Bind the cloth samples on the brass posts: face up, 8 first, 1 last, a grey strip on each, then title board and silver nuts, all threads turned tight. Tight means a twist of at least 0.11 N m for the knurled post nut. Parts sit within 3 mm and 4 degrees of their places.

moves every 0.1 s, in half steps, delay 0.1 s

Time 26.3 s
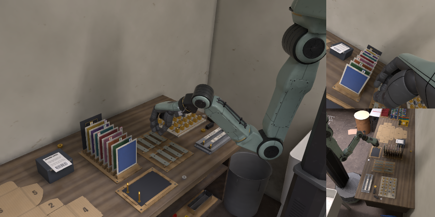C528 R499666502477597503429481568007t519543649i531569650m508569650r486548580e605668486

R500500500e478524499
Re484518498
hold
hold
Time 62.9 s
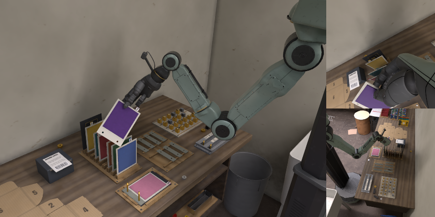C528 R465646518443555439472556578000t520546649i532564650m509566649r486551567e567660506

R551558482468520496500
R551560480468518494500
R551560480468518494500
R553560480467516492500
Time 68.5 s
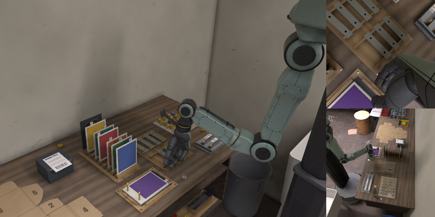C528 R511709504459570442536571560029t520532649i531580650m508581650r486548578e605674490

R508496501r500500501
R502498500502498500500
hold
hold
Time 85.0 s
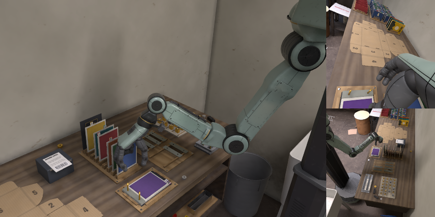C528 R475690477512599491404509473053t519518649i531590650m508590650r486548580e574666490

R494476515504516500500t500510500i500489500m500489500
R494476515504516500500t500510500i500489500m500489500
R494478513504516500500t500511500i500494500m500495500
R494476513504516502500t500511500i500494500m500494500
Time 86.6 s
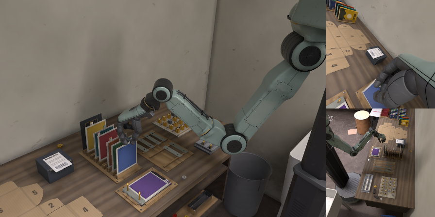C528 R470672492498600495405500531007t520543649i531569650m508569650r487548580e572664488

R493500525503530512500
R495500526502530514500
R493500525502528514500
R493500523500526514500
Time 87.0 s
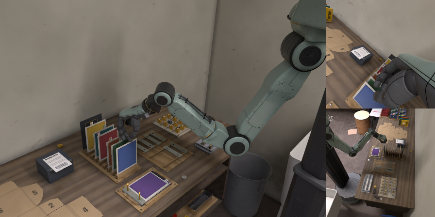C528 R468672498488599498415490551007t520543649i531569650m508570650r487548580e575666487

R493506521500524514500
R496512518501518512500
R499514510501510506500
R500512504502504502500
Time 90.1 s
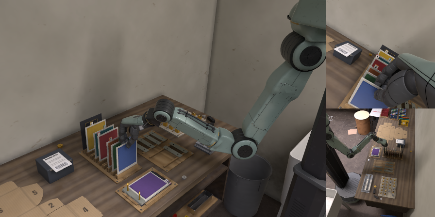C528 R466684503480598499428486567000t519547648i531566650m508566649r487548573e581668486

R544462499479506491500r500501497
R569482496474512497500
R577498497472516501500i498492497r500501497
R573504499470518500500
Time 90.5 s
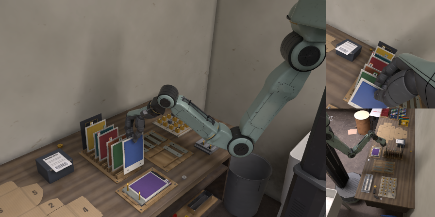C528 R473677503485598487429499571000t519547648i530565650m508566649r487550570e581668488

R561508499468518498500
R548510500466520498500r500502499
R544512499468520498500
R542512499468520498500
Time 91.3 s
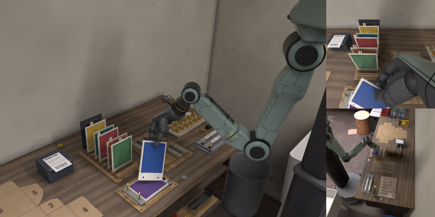C528 R497680500473581447454537580000t519547648i530566650m508566649r487552567e599673491

R520524502468522498500
R518526500470522496500
R518528500470522496500
R516528502470522496500
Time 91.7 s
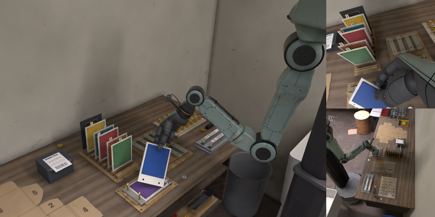C528 R501685500464567435468557576000t519547648i530566650m508566649r487552567e606674490

R514526502470522496500
R512524499470522496500
R510526499470522496500
R510526501470522496500
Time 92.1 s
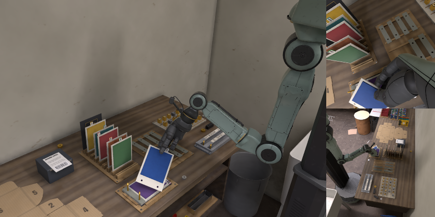C528 R503690499455554429480572567000t519547648i530566650m508566649r487552567e612675488

R510526501470522494500
R508526501470522494500
R506524499470522496500
R506522499470522494500
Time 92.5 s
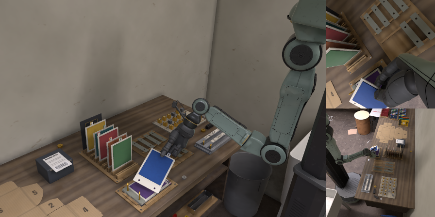C528 R505696499443536427494587548000t519547648i530566650m508566649r487552567e616675487

R506524499470522494500
R504522498470522494500
R504522498470520494500
R504522498472520495500
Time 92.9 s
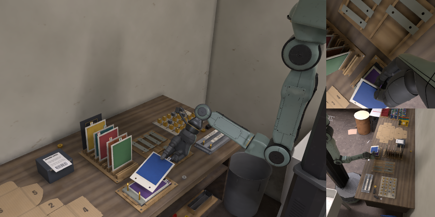C528 R505700499431522431503596527000t519547648i530565650m508566649r487552567e619675485

R502516498478516495500
R502510500486510498500
R500504500494504499500
hold
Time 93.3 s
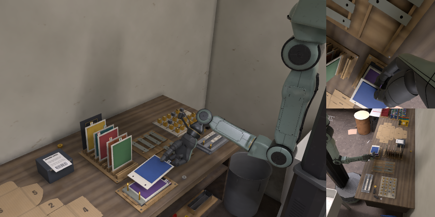C528 R505703499424513436508599510000t519547648i530565650m508566649r487552567e621675483

R500500500500500500500
hold
R500500498
R493502491
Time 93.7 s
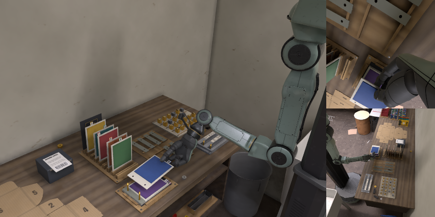C528 R505704499424513437509599509000t519547648i530565650m508566649r487552567e621675483

R484506484500502498500
R480510481
R482510482500502498500
R487508488
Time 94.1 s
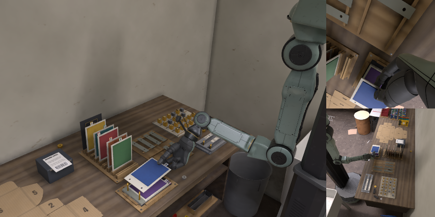C528 R503705496423513437510599509000t519547648i530565650m508566649r487552567e621675484

R495508495
R500508500
R500508500
R500508500
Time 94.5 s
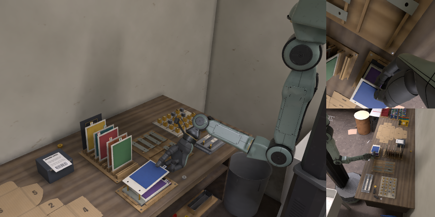C528 R501707495423514438510599509000t519547648i530565650m508566649r487552567e620675484

R500506500
R502508498
R502510498
R500510500
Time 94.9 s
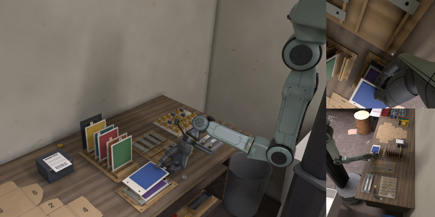C528 R501709495423514438510599509000t519547648i530565650m508566649r487552567e621675484

R498510502502500498500
R498506502
R500504500504500497500
R500502498507500493500
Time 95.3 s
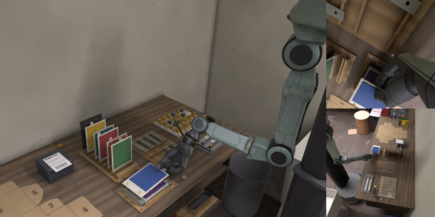C528 R501711495423515438511599511000t519547648i530566650m508566649r487552567e620675484

R498502496509500491500
R497502496511500491500
R496504498511500491500
hold
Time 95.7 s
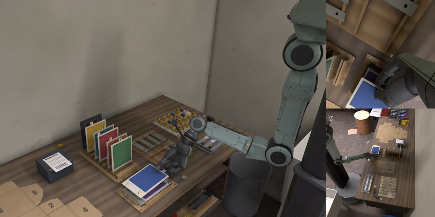C528 R500712494424525439518597518000t519547648i530566650m508566649r487552567e619675485

R498500498
hold
hold
R498500498505500495500t501513496i499493498m500494497
R496500498511500489500t500504499i500498499m500498499
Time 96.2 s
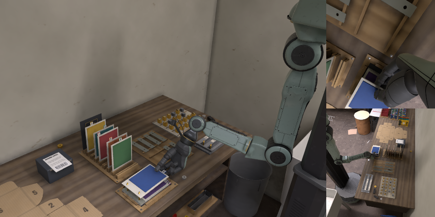C528 R500712494425527440519596520000t519547648i530566650m508566650r487552567e619675485

R495500495518500484500t500499500i500500499m499500500
R495500493523500479500i499500500m499500500
R493500493527500475500t500499500i499500500m500500499
R495500495529500473500t500499500m500501500
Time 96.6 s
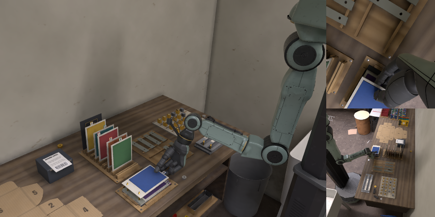C528 R500713494430546445532589533004t519545648i530569651m507568650r487552567e615675487

R502498502529500475500t500497499i500502499m500502499
R509496511527498477500t500493500i500506499m500506499r500498503
R518490520525494479500t501489500i500511499m501510499r500497507
R525486527523488481500t501489500i501511499m501510500r500497508
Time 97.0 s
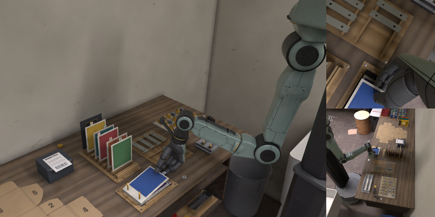C528 R501714495439566455545575548010t519542648i530571650m507571649r487552568e607674488

R527486527518480486500i501506500r500498508
R525484525515472490500t500497500r500499506
R525484523515468490500
R524486519515470490500
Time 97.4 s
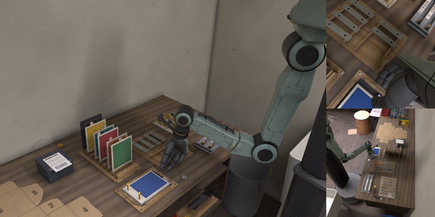C528 R508710501455579458543560567031t520531648i531581650m508581649r487548579e604674488

R518490514511476493500
R511494507506484497500
R505496505504492497500
R502498502
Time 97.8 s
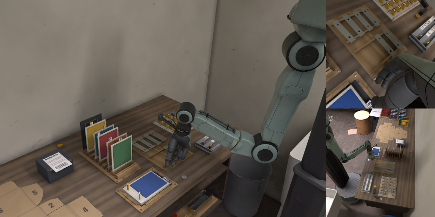C528 R512709504466584457534553578031t519531648i531581650m508581649r487548579e605674488

R500500500500500500500
hold
hold
Rt500496501i499506502m499496498
Rt500482503i497521503m498481484
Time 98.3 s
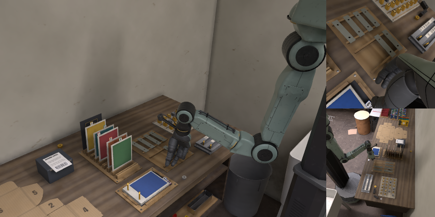C528 R512709504467584458534553578031t519531648i531581650m508581649r487548579e604674488

Rt500468502i492534501m499473463
Rt500464499i493532498m500478449
Rt500473496i493523495m501491460
Ri495511497
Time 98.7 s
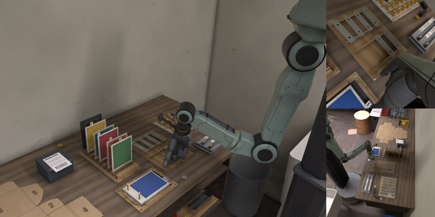C528 R512709504467584458534553578070t519496650i524617651m507552603r487548579e604674488

Rm501500493
hold
hold
R499500506498490500500t500505501i500494502m500500499
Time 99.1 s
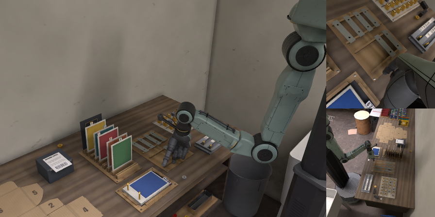C528 R512709504467584458534553578082t519487648i519625648m508552590r487548579e604674488

R498500516496478498500t500508501i500490501
R499502528494464497500t500511501i500488501
R497504538492452497500t500511500i500489500
R497502540492448499500t500511500i500491500
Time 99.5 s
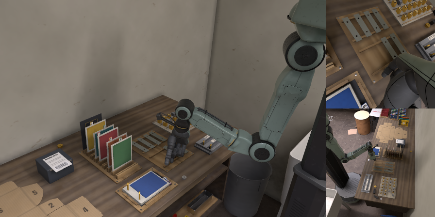C528 R513709507475583450522555581069t519495649i520614650m508552590r487548579e603674490

R497502540492446499500t500511500i500490500
R497502538492444501500t500509498i500489493
R497502538494444503500t500510492i500489488
R498502536493444505500t502511484i502490483
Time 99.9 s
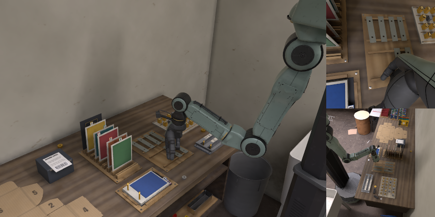C528 R513709515499579439488560579048t519509648i520601649m508552590r487548579e597673495

R498502534493444507500t502510482i502491487
R498502532495446509500t502508488i502491493
R498502530495446511500t501508495i502492498
R498502530494446513500t500504498i500497499
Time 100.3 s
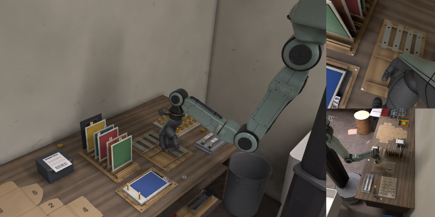C528 R514710524523577440450562560027t522523630i522586631m508552590r487548579e592671500

R498502530496446516500i500497499
R501502526496446516500
R501502526498446518500t500502500i500498500
R501504524498448520500t500504500
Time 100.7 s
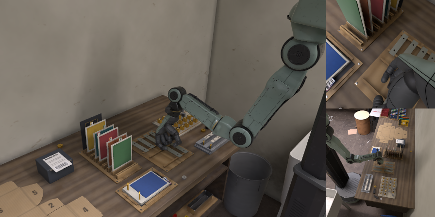C528 R514710530538578450424557531021t522527628i523582630m508552590r487548579e588669506

R501504522497448522500t501500500
R501502522499448524500t501504499i501495499m500500498r500500499
R504502521501450524500t500501500i500500501m500501500r500500501
R504504519503450527500i500499500m499500500r500500501
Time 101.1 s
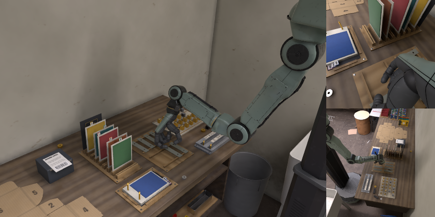C528 R515711536541584463410544501018t522529628i523580630m508552589r487548579e586667510

R504502519503450529500t500500501i500503501m500500501r500500501
R506502517503452529500
R506504515505454529500t500501500i500501500
R506504513506454531500
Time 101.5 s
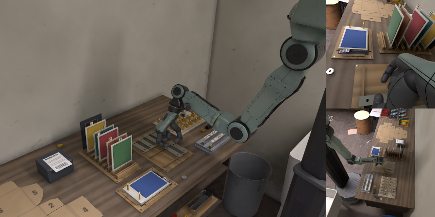C528 R515712541531593482410523464017t522531629i523581631m508552589r487548580e587667512

R506504513508454533500
R507504509508456533500
R507506507508460531500
R503512504507474523500
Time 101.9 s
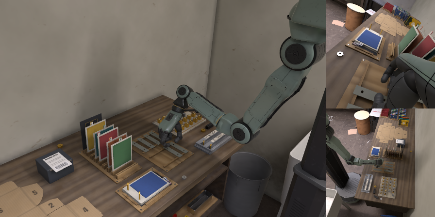C528 R516714544511599495424505436016t522531628i523581631m508552589r487548580e590668511

R502520502505486513500
R502526500503490508500
R502526500501492506500
R502516500
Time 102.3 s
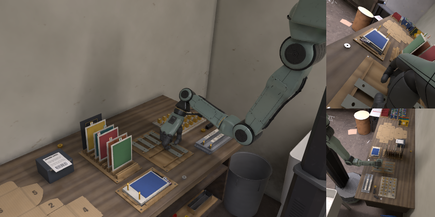C528 R516718544501600499432500427016t522531628i523581631m508552589r487548580e593669510

hold
hold
R500504500502500500500
R500512500
R500520500
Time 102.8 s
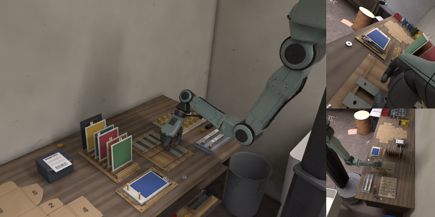C528 R516720544500600500432500426016t522531628i523581631m508552589r487548580e593669510

R500524500
R500520500
R500514500
R500508500
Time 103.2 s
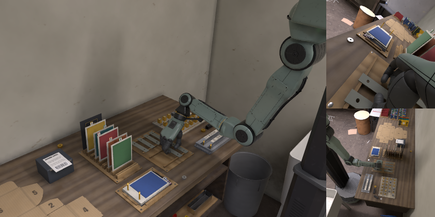C528 R516724544500600500432500426016t522531628i523581631m508552589r487548580e593669510

hold
hold
Rt500503501i500496500
Rt500504501i500495500
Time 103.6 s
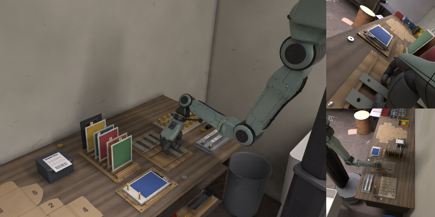C528 R516725544500600500432500426016t522532628i523581631m508552589r487548580e593669510

Rt500504500i501495500
Rt500503500i501495500
Ri501495500
Rt500502500i500495500
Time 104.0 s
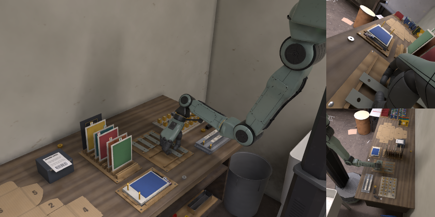C528 R516725544500600500432500426009t522536628i524576631m508552589r487548580e593669510

Rt500498499i500499499
Rt500501499i500497498m500500498r500501498
R500498500m500500496r500500496
R500494500t500504499
R500488498i500496499m500500496r500500496
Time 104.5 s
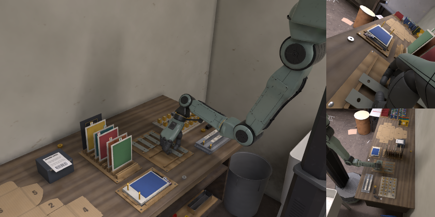C528 R516725544500600500432500426008t522536628i524573630m508553587r487549577e593669510

R499480492t501504499i501496499m500500496r500500497
R495476473t501505498i501495498m500500496r500500497
R488476448t501506498i501495498m500500496r500500497
R483478425m500500496r500501497
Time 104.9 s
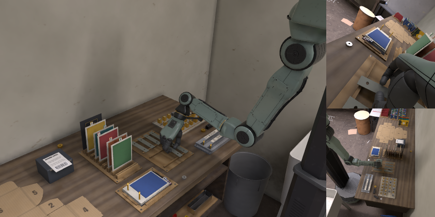C528 R515721542500600500432500426007t522536629i524572630m508553582r487548574e594670508

R481478411500502500500
R480478403m500500497r500501497
R475478404
R467482407m500501498r500501498
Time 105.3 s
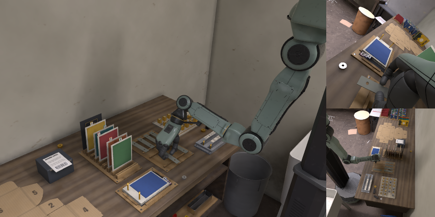C528 R511716523500600501432501427007t522536629i524572630m508553578r487549570e597672500

R457488410
R448492413m500501499r500502499
R444492415
R442492414
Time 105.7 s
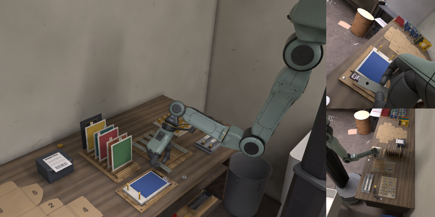C528 R500713501501600501432501427008t522536629i524572630m508554576r487551568e596672495

R442492416
R444490417
R443492419
R452494432
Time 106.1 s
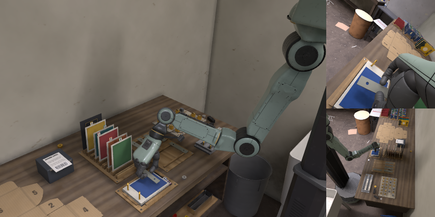C528 R489711485501600501432501427008t522536629i524572630m508554576r487552568e588671493

R466494451
R481496474
R491498491
hold
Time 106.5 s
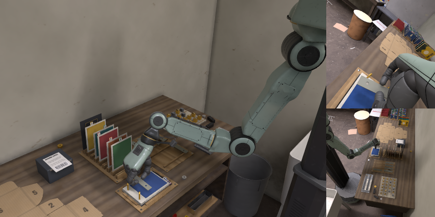C528 R481710474500600501432501427008t522536629i524572630m508554576r487552568e582669490

hold
R495500495499506490500
R487500488500510480500
R484500486501512476500
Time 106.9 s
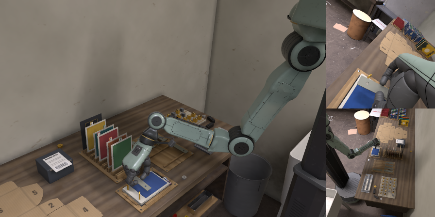C528 R480710473505600500430504429008t522536629i524572630m508554576r487552568e580668490

R484502484501512476500
R484502484
R486504482500502496500
R490506487
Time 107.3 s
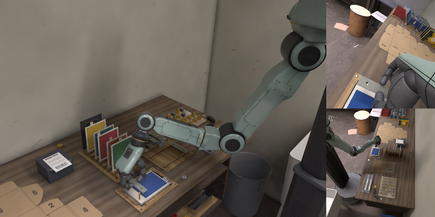C528 R477711469519598500427514433008t522536629i524572630m508554576r487552568e571664489

R495508493
R496508498
R498508498
R498508500
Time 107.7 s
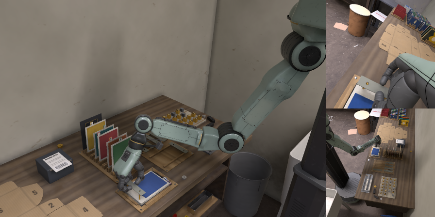C528 R476713468519598500427514434008t522536629i524572630m508554576r487552568e569663488

R500508500
R500506500t501507496i500496499
R500508500
R500508500
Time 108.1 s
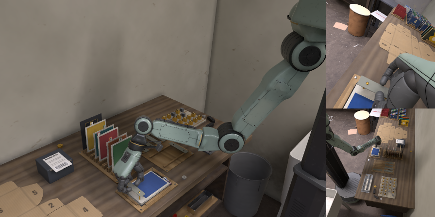C528 R476714467519598500427514434008t522536629i524573631m508554576r487552568e569663488

R500508500
R500506500
R502504498
R500504498
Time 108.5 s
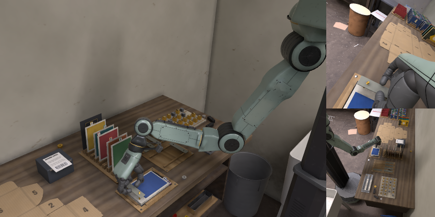C528 R476716467519598500427514434008t522537628i524573631m508554576r487552568e569663488

R500506500
R500514502496500503500
R502522502491500507500
R502522502489500511500
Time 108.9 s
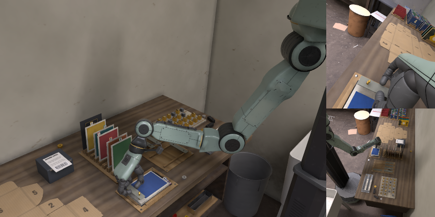C528 R476718467518598499426512433008t522537628i524573631m508554576r487552568e570664489

R502514502491500509500
R500506502495500505500
R500502500
hold
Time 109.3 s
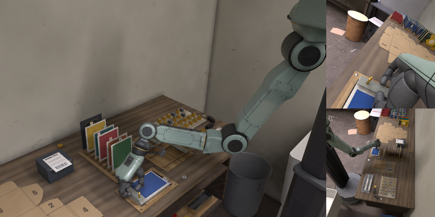C528 R476721468512599492426504433008t522537628i524573631m508554576r487552568e573665490

hold
Rt501503499i501497499
Rt501500500i500499500
Rt500499500i500501500
hold
